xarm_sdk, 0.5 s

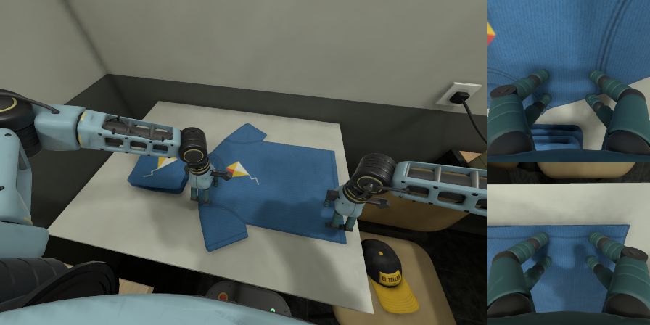R 397 -212 816, 0 0 -100, -100 0 0, 49, tips 19 -33 131, 19 32 131, -19 32 131, -19 -33 131. L 400 195 816, 0 0 -100, -100 0 0, 48, tips 19 32 131, 19 -32 131, -19 -32 131, -19 32 131. Base. Head 11 52. Camera 125 15 1355, 61 12 -78, 20 -98 0
right.set_servo_cartesian([397.1, -211.8, 815.9, -179.9, 0.1, -90.3])
right.set_gripper_position(371)
right.move_thumb(18.6, -32.7, 131.2)
right.move_index(18.6, 32.2, 130.9)
right.move_middle(-18.6, 32.2, 131.0)
right.move_ring(-18.6, -32.8, 131.1)
left.set_servo_cartesian([399.6, 194.7, 815.8, -179.8, -0.1, -90.1])
left.set_gripper_position(368)
left.move_thumb(18.5, 32.4, 131.1)
left.move_index(18.6, -32.2, 131.2)
left.move_middle(-18.6, -32.2, 131.1)
left.move_ring(-18.6, 32.2, 131.3)
base.move(0.0, 0.0, 0.0)
head.move(11.4, 51.6)

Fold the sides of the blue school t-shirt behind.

right.set_servo_cartesian([398.1, -211.8, 814.3, -180.1, 0.2, -90.3])
right.set_gripper_position(262)
right.move_thumb(18.6, -24.6, 131.2)
right.move_index(18.6, 24.8, 131.0)
right.move_middle(-18.6, 24.8, 131.0)
right.move_ring(-18.6, -25.2, 131.2)
left.set_servo_cartesian([399.7, 194.5, 815.2, -180.1, 0.0, -90.1])
left.set_gripper_position(261)
left.move_thumb(18.5, 24.3, 131.1)
left.move_index(18.6, -24.8, 131.2)
left.move_middle(-18.6, -25.0, 131.2)
left.move_ring(-18.6, 23.2, 131.4)
base.move(-0.1, -0.1, 0.0)
